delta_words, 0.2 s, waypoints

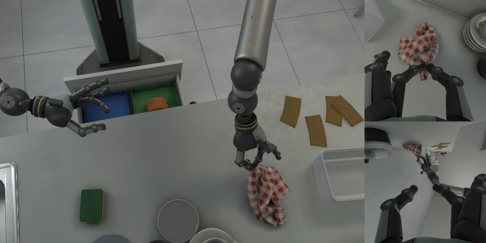R -169 789 313, 99 12 -12, 12 2 99, 31, tips 0 -25 145, 23 100 132, 0 23 147, -23 102 129. L 276 872 208, 30 79 -53, -86 -1 -51, 0, tips 0 12 144, 23 -78 145, 0 -6 145, -23 -84 143. Base. Camera 1786, 7 93 36, 100 -7 0

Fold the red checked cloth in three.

R right 7 up 6 near 3 cw 4 tipright 4 close 2t500501500i500504497m500499500r500500500 L left 21 up 47 away 11 tipnear 2 cw 5t500492497i500500500m500509496r500502501 B500500500
